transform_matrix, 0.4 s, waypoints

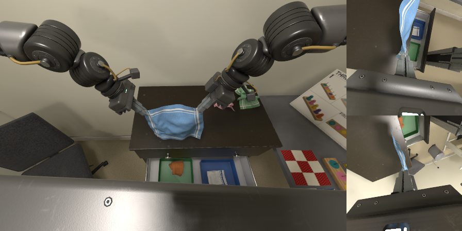R 407 -87 664, -10 46 -88, -99 3 13, 2. L 400 129 641, -1 -50 -86, -100 -6 4, 2. Base. Camera 120 3 1051, 54 2 -84, 4 -100 0
right matrix: -0.085 -0.991 -0.104 0.407 -0.888 0.028 0.459 -0.087 -0.452 0.131 -0.882 0.664; gripper: 0.002
left matrix: 0.076 -0.997 -0.007 0.400 -0.861 -0.062 -0.504 0.129 0.502 0.045 -0.864 0.641; gripper: 0.002
base: 0.000 0.000 0.000

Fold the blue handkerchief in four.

right matrix: -0.016 -0.990 -0.142 0.401 -0.868 -0.056 0.493 -0.083 -0.496 0.132 -0.858 0.651; gripper: 0.000
left matrix: 0.108 -0.989 -0.102 0.386 -0.920 -0.060 -0.386 0.148 0.376 0.135 -0.917 0.654; gripper: 0.000
